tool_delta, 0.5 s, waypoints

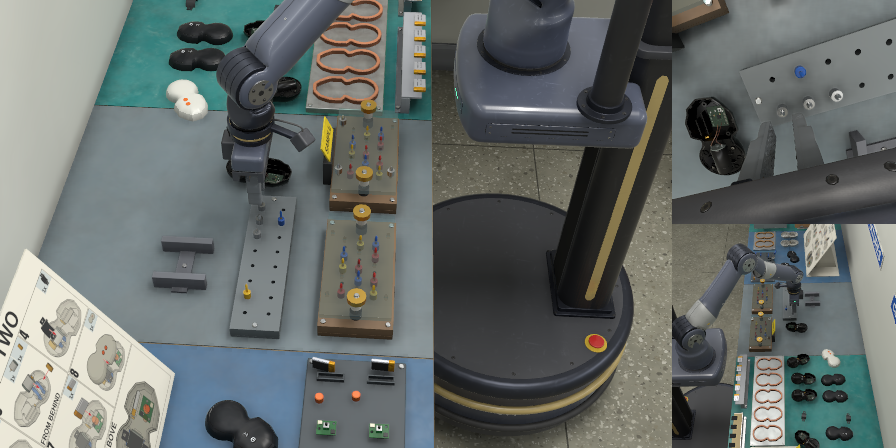R -122 1040 1018, 0 100 0, -8 0 -100, 20. Base. Camera 1902, 0 74 67, 100 0 0

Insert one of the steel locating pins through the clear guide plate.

R507500518 B500500500
